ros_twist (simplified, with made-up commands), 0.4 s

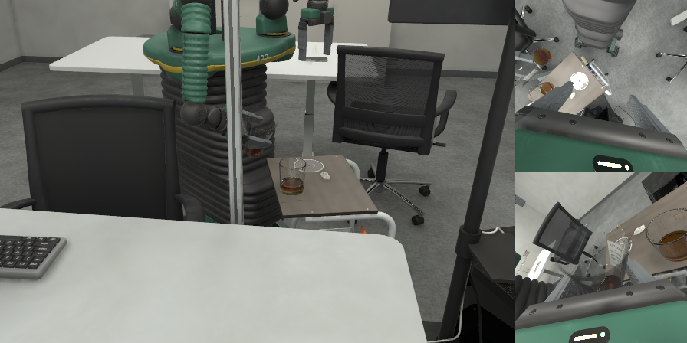R 404 -180 831, 8 90 -42, 77 -33 -54, 81. L 373 82 1026, 0 0 -100, 0 100 0, 110. Base. Camera 1429 -1143 1390, -66 61 -44, 68 74 0

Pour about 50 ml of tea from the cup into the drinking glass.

right_twist: {linear: {x: 0.000, y: 0.000, z: 0.000}, angular: {x: 0.00, y: 0.00, z: 0.00}}
right_gripper: {position: 0.078}
left_twist: {linear: {x: 0.000, y: 0.000, z: 0.000}, angular: {x: 0.00, y: 0.00, z: 0.00}}
left_gripper: {position: 0.110}
cmd_vel: {linear: {x: 0.000, y: 0.000}, angular: {z: 0.000}}
